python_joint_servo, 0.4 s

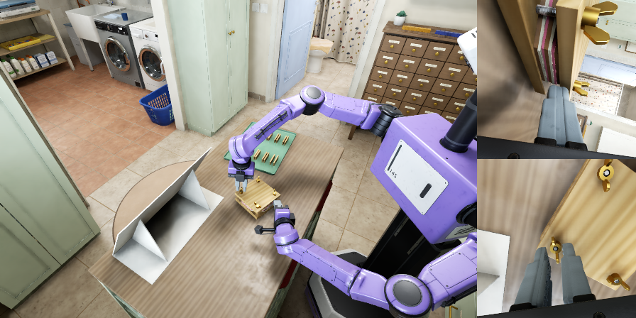R joints 104 31 63 66 -43 -92 -13, 626 -228 90, 0 0 -100, -95 32 0, 16. L joints 68 16 87 70 142 48 -17, 497 -152 43, -17 -94 -29, -5 -29 96, 0. Torso joints 777. Base. Camera 771 449 868, -14 -73 -67, -98 20 -1
right.servo_j([1.813, 0.535, 1.100, 1.153, -0.755, -1.608, -0.233])
right.gripper.move(0.016)
left.servo_j([1.186, 0.280, 1.514, 1.228, 2.481, 0.833, -0.295])
left.gripper.move(0.000)
torso.move(0.777)
base.move(0.000, 0.000, 0.000)

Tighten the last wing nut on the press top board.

right.servo_j([1.791, 0.531, 1.093, 1.144, -0.772, -1.579, -0.258])
left.servo_j([1.186, 0.278, 1.513, 1.226, 2.481, 0.832, -0.295])
